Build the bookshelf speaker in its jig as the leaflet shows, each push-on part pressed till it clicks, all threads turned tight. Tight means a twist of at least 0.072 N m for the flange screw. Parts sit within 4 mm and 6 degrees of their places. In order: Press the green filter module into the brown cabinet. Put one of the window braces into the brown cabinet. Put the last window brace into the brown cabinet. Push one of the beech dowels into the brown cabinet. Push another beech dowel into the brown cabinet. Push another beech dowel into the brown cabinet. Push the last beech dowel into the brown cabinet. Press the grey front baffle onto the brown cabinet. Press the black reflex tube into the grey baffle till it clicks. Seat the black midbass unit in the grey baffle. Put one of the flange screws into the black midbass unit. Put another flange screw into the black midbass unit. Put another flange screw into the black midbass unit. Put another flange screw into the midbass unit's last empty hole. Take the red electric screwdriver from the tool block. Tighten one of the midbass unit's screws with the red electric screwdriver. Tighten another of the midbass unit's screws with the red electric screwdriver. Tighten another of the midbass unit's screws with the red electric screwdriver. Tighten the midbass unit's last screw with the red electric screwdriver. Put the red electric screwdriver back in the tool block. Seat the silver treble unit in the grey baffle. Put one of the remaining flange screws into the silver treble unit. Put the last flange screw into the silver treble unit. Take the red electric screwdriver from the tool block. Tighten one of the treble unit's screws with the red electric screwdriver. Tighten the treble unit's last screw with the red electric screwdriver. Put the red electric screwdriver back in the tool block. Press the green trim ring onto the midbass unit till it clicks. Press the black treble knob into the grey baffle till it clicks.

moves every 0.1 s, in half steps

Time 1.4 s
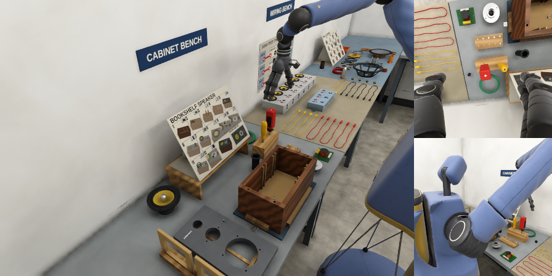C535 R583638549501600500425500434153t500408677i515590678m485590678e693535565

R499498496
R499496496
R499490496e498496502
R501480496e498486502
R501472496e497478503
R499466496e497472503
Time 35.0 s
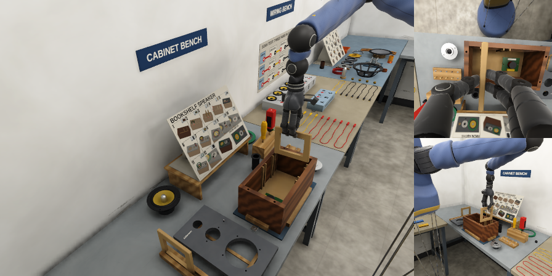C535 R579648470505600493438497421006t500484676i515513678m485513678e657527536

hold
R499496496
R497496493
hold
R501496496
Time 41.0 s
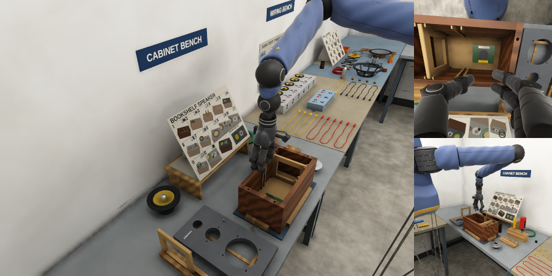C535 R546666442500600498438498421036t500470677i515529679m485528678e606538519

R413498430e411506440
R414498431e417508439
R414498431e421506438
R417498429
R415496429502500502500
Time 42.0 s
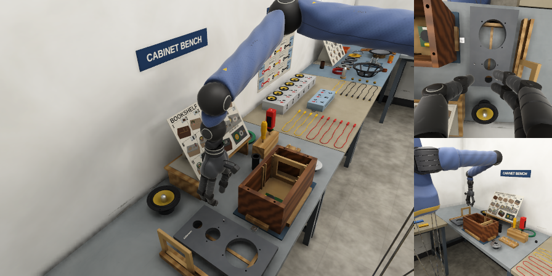C535 R497666405500600499438500421036t500470677i515529679m485528678e564540480

R415496431
R415500429e443512405
R415502431502500502500e445510397
R415506431e451514398
R418516433
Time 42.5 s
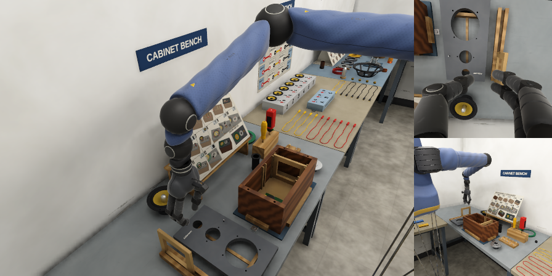C535 R474667386501600500438500421037t500470677i515529679m485528678e549543455

R433530444
R449546457
R471552477502500502500
R489550492
R500530500
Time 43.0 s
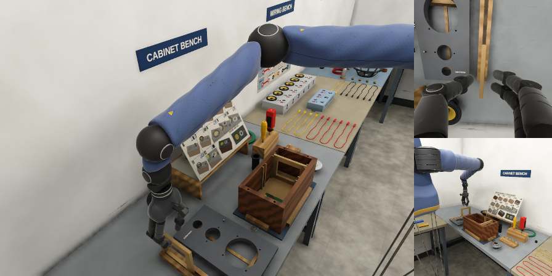C535 R462679377501600500438501421037t500470677i515529679m485528678e543553438

hold
hold
R502498498
hold
hold
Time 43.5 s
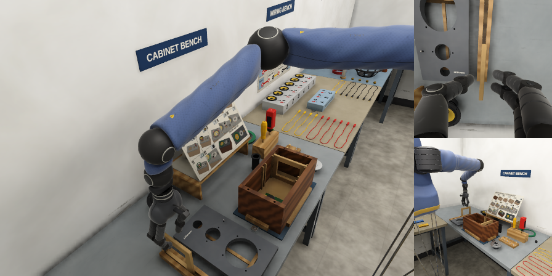C535 R462680377500600500438500421037t500470677i515529679m485528678e543554438

R502500498
hold
hold
hold
R504514501
R504532501
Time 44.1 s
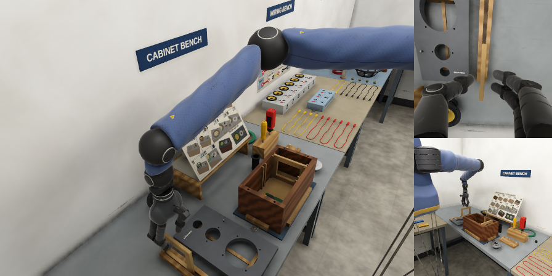C535 R462681377500600500438500421037t500470677i515529679m485528678e543555438

R504540499
R502532498e498520487
R502518498
hold
R503498496
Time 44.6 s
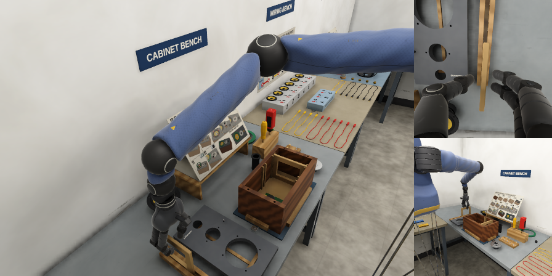C535 R462689377500600500438500421037t500470677i515529679m485528678e543559437

Rt500505500i500495500m500495500
Ri500494500m500494500
Rt500505500i500494500m500494500
Rt500505500i500494500m500494500
Rt500505500i500494500m500494500
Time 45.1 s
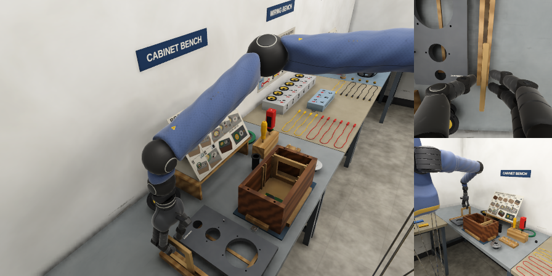C535 R462689377500600500438500421025t500475677i515523679m485523678e543559437

Rt500505500i500494500m500494500
Rt500505500i500494500m500494500
Rt500505500i500494500m500494500
Rt500505500i500493500m500494500
Rt500500499i500497499m500499499
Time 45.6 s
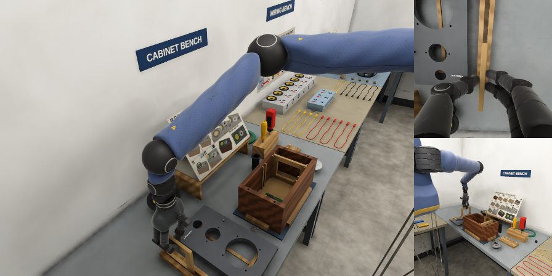C535 R462689377500600500438500421010t500482677i515514679m485514679e543559437

Rt500509496i500493497m500493497
Rt500518492i500487494m500486494
Rt500525488i500482491m500481491
Rm500482492
Ri500482492
Rm500482492
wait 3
R502496498
hold
hold
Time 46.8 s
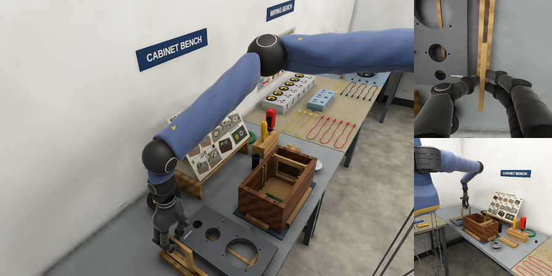C535 R462689377500600500438500421006t500484676i515512678m485513678e543559437

hold
R502472498
R504446499
R508426501
R517422509
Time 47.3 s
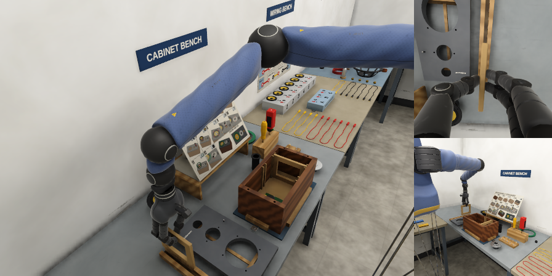C535 R463677378499600500438500421006t500484676i515513678m485513678e543553440

R535422522
R554430538498500498500e525454565
R570442551e536460585
R580454556e542464588
R585464559498500498500e546454585
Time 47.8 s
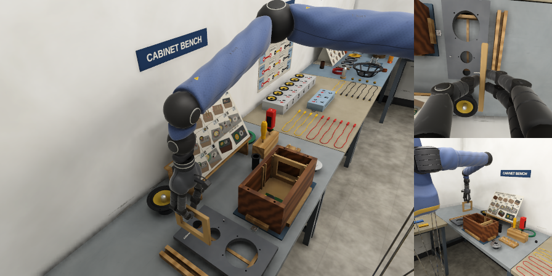C535 R477663388499600499438499421006t500484676i515513678m485513678e552540460

R587466560497500495500e548444575
R587468560e552454576
R586470557e556470579
R585472559499500496500e559482581
R587472560e563482580
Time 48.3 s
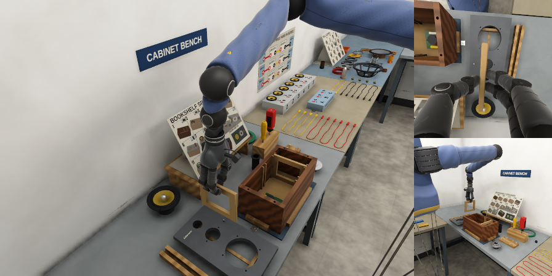C535 R502654406500600497438498421006t500484676i515513678m485513678e567529482

R587470560499500496500e568482579
R587470560e572482577
R587470560499500496500e573484571
R585470559e577484570
R585470559499500496500e584482569
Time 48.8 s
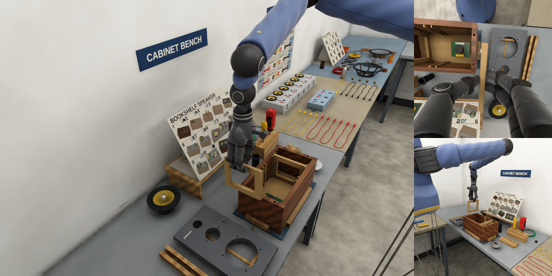C535 R525647423501600496438498421006t500484676i515513678m485513678e587523502

R587470560e588486568
R587470560498500498500e591488562
R587472560e595488561
R585472559499500496500e598490557
R586472557499500496500e600496554
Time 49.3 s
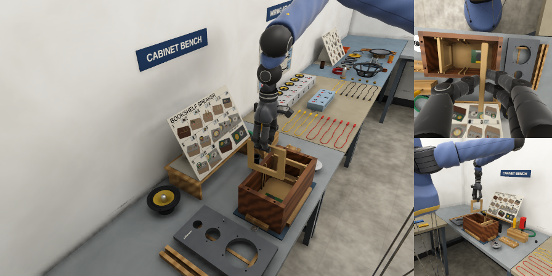C535 R546640438502600495438497422006t500484676i515513678m485513678e612519519

R586480557499500496500e605500552
R582494557e599510547
R565514546498500498500e579522536
R546532530e549528523
R524542514
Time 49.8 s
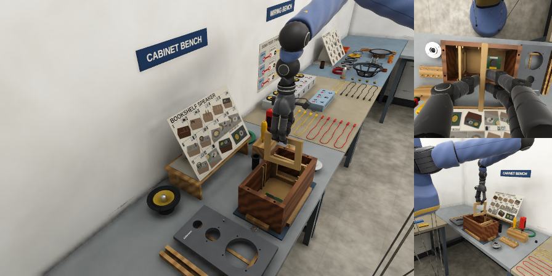C535 R565643452503600493438496422006t500484676i515513678m485513678e634522529

R508542503
R502526498
hold
R503496496
hold
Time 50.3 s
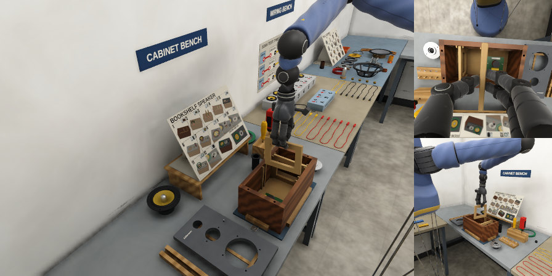C535 R566648452504600493438497422006t500484676i515513678m485513678e634526530

hold
hold
R499498496
R497498495
R499496496
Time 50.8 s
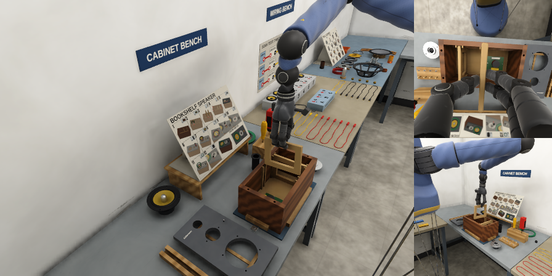C535 R565648452504600493438497422006t500484676i515513678m485513678e633526530

hold
hold
hold
R499506494502500498500
R497514493i500481491
R495516495
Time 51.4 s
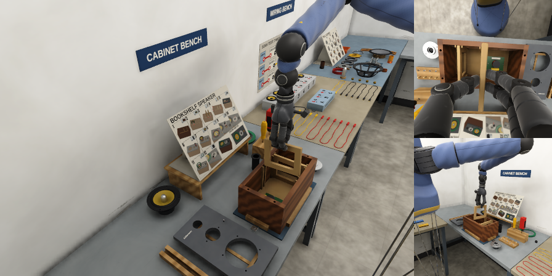C535 R565650452505600494438498422006t500484676i515513678m485513678e631526529

R496510499
R498506502
R498506502
R500514498502500502500
R503520494504500503500
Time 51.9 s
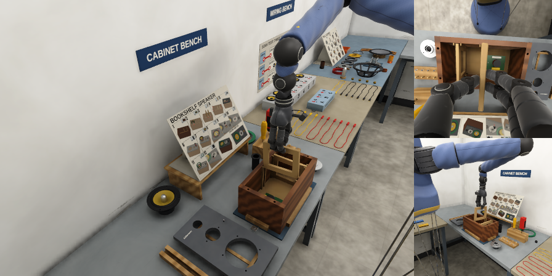C535 R564654452504600494438498422006t500484676i515512678m485513678e630529529

R503514492
hold
hold
hold
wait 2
R502496498
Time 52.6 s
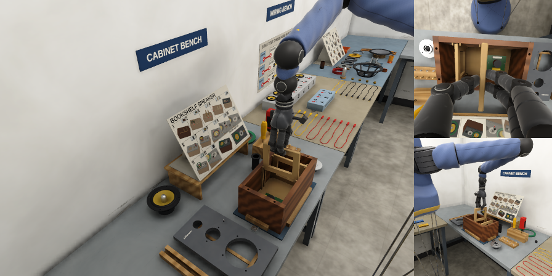C535 R564655452504600495438498421006t500484676i515512678m485513678e629530529

hold
hold
hold
R503482494e508492501
R505468495e512480500
R505462495
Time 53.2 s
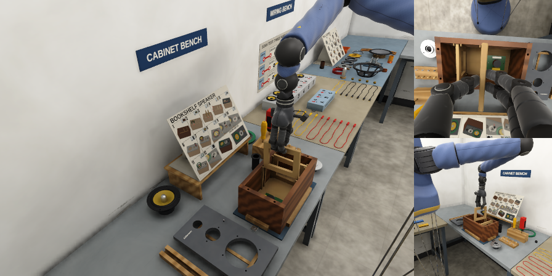C535 R565652452503600495438498421006t500484676i515512678m485513678e630528529

R505466495
R503478494
hold
hold
hold
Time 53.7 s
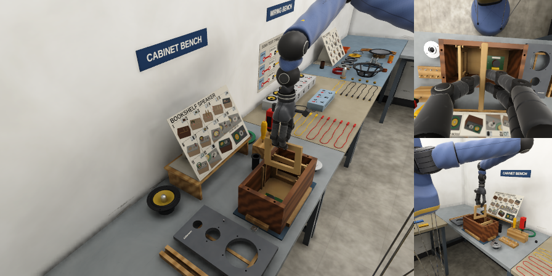C535 R565648451503600495438498422006t500484676i515512678m485513678e631525529

R500506498498500498500
R498514498
R498516498
R496512499
R496508501
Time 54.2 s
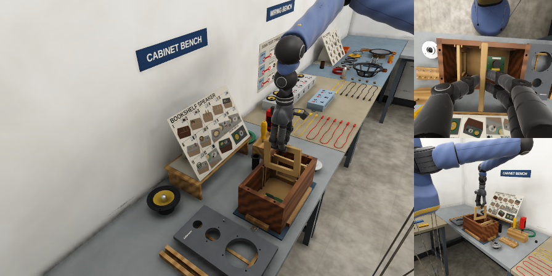C535 R565652452505600494438498422006t500484676i515512678m485513678e630528529

R496506501
R500512498502500502500
R503520494
R505514493502500502500
hold
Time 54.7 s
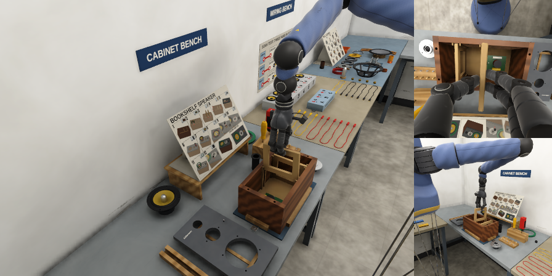C535 R564656452504600495438498421006t500484676i515512678m485513678e629530529

hold
hold
R505516493503502505500e502508502
R510536490507502507500e494518501
R510552490507500507500e488532500
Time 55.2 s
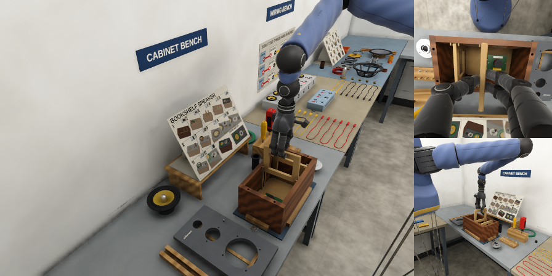C535 R565658451501600496438498422006t500484676i515512678m485513678e628532529

R508560491505500505500e487542502
R505572493e489552504
R503578496e489556502
R500570498500500502500e495550503
R502552498e500540502
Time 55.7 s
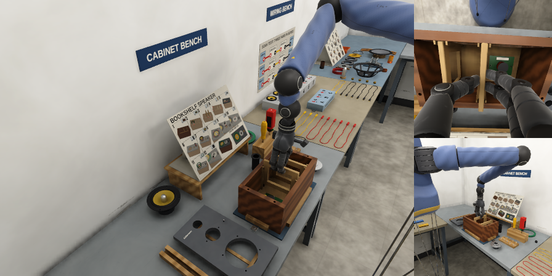C535 R566677450499600499438499422006t500484676i515512678m485513678e623544529

R503536496e502528502
R503524496
R500508498
hold
hold
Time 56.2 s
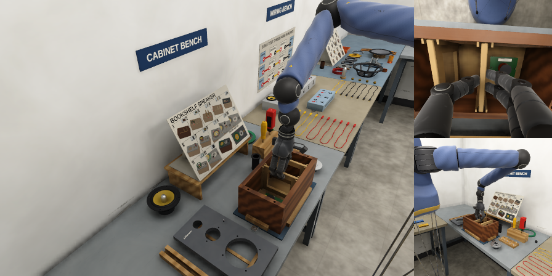C535 R566685450498600499438498422006t500484676i515512678m485513678e622548529

R501502496t500517493i500486494m500485494
Rt500506498i500495498m500495498
Rt500499500i500501500m500501500
Rt500498500i500502500m500502500
Rt500497500i500503500m500503500
Rt500496500i500504500m500504500
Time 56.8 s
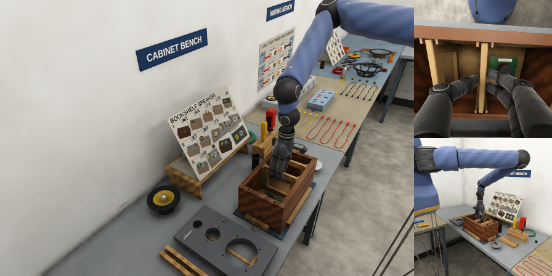C535 R566685450498600499438498422012t500481676i515515678m485515678e622548529

Rt500492500i500509500m500508500
R503496496t500495500
Ri500505500
hold
hold
hold
